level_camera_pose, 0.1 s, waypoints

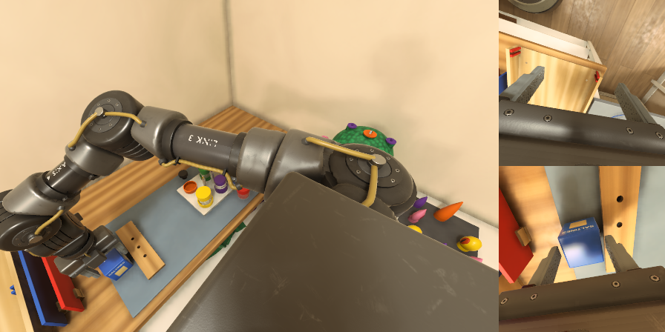R -401 588 164, 0 100 0, 61 0 79, 69. L -508 377 -299, 0 100 0, -58 0 -81, 110. Base. Head -54 48. Camera 1458, 0 74 67, 100 0 0
R400647291500600500561500579069 L373594175500600500442500419110 B500500500 E500500

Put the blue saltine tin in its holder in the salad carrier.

R400647291500600500561500579042 E504500
